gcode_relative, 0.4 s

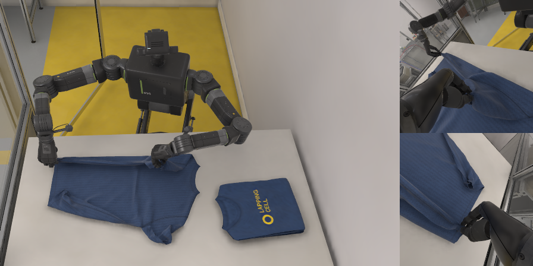R 538 -362 863, -31 -9 -95, 91 25 -32, 0, tips 15 40 124, 21 54 126, 5 50 125, -13 47 122, -28 49 110. L 473 112 914, -4 1 -100, 18 98 0, 0, tips 15 -38 125, 21 -50 126, 2 -48 125, -12 -47 122, -28 -49 109. Base. Camera 1601 350 2465, -65 -5 -76, -16 98 8

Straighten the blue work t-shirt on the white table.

T1 G91 G1 X8.3 Y2.3 Z-10.6 A-0.1 B1.9 C0.0 S0.0
T2 G91 G1 X21.5 Y4.6 Z-28.2 A-0.3 B-2.0 C-0.3 S0.0
